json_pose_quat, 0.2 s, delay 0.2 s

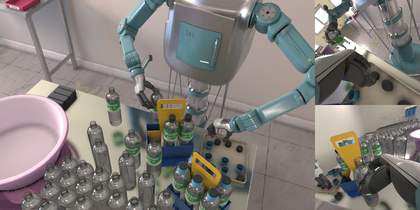R 365 -66 151, -10 82 -57, 99 12 0, 52, tips 16 14 124, 21 81 125, 4 80 125. L 319 240 50, 0 0 -100, 9 100 0, 35, tips 15 -22 124, 21 -72 126, 4 -72 126. Base. Camera 1123 385 1003, -61 -36 -71, -52 85 2
{"right": {"position": [0.365, -0.066, 0.151], "rotation": [0.348, -0.587, -0.663, -0.307], "gripper": 0.052, "thumb": [0.016, 0.014, 0.124], "index": [0.021, 0.081, 0.125], "middle": [0.004, 0.080, 0.125]}, "left": {"position": [0.319, 0.240, 0.050], "rotation": [0.001, -0.046, -0.999, 0.001], "gripper": 0.035, "thumb": [0.015, -0.022, 0.124], "index": [0.021, -0.072, 0.126], "middle": [0.004, -0.072, 0.126]}, "base": [0.000, 0.000, 0.000]}

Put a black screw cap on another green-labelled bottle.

{"right": {"gripper": 0.037, "thumb": [0.017, 0.037, 0.120], "index": [0.021, 0.067, 0.123], "middle": [0.004, 0.072, 0.124]}, "left": {"position": [0.320, 0.239, 0.024], "rotation": [-0.001, -0.046, -0.999, 0.001], "gripper": 0.026, "thumb": [0.015, -0.027, 0.124], "index": [0.021, -0.066, 0.126], "middle": [0.004, -0.066, 0.126]}}
